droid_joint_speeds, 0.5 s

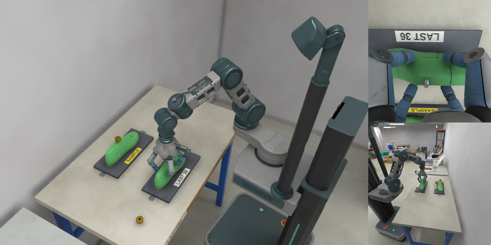R joints 9 -76 26 97 1 58 12, 385 342 83, 0 -2 -100, 58 81 -2, 75, tips 0 -48 157, 45 0 157, 0 46 157, -49 0 157. Torso joints 538. Base. Camera -226 1066 1149, 45 -61 -66, -80 -61 2

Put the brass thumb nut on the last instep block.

[-0.37, 0.22, 0.09, -0.46, 0.01, 0.35, -0.25, 0.46, 0.000, 0.002, 0.002, -0.001, 0.000, 0.000, 0.000, 0.002, 0.002, 0.005, 0.000, 0.002, 0.000, 0.000, 0.000, 0.000]
